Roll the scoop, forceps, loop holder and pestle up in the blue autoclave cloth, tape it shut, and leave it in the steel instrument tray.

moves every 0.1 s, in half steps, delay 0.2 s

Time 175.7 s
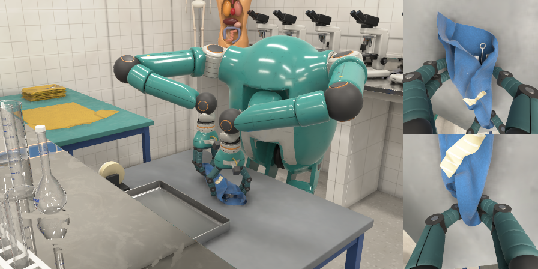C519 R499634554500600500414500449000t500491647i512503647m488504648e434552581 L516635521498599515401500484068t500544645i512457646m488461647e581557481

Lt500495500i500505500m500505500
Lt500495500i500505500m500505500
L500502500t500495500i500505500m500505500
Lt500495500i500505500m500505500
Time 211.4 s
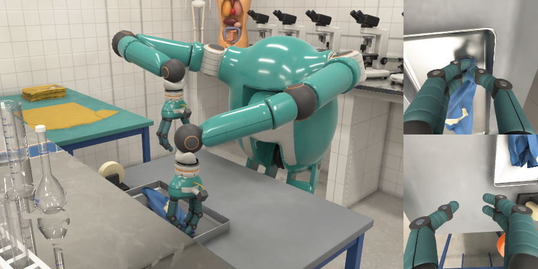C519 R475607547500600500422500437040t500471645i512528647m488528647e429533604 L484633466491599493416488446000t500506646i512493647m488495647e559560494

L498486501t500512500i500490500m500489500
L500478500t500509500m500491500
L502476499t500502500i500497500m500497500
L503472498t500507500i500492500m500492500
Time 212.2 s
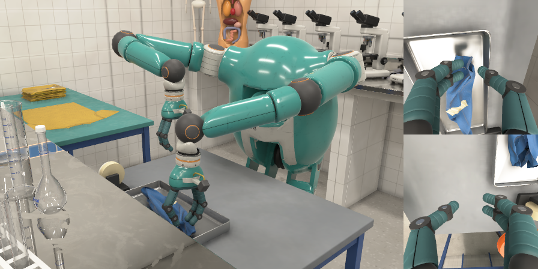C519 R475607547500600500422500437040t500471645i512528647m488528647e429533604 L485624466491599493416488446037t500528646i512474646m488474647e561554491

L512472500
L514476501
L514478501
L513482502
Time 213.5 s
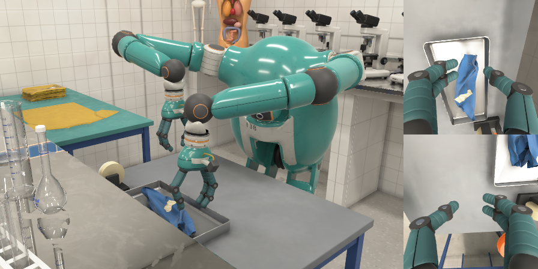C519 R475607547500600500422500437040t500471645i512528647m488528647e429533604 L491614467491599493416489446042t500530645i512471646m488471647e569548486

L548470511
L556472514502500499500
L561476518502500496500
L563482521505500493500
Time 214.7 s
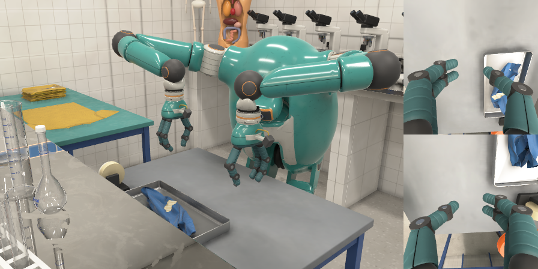C519 R475607547500600500422500437040t500471645i512528647m488528647e429533604 L526603478500600499416499446042t500530645i512471646m488471647e600536477

hold
hold
hold
hold
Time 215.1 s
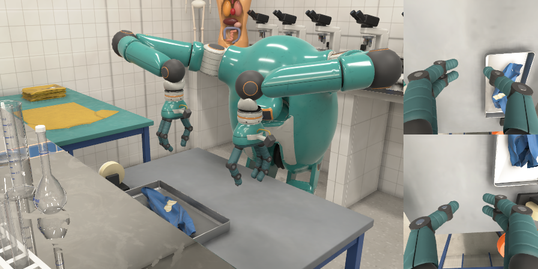C519 R475607547500600500422500437040t500471645i512528647m488528647e429533604 L526603478500600500416500446042t500530645i512471646m488471647e600537477

hold
hold
hold
hold
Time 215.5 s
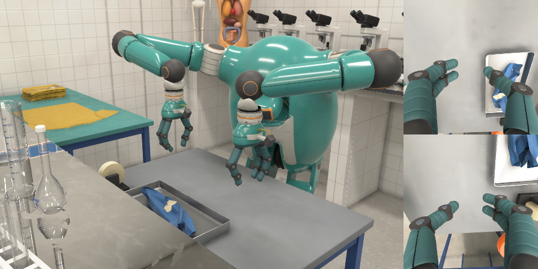C519 R475607547500600500422500437040t500471645i512528647m488528647e429533604 L526603478500600500416500446042t500530645i512471646m488471647e600537477

hold
hold
hold
hold
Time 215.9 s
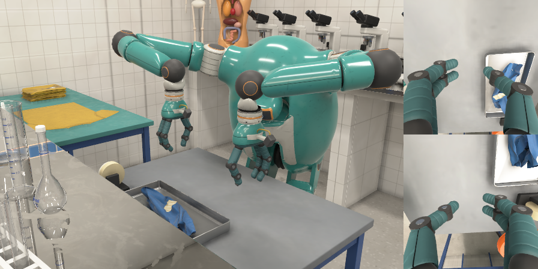C519 R475607547500600500422500437040t500471645i512528647m488528647e429533604 L526603478500600500416500446042t500530645i512471646m488471647e600537477

done
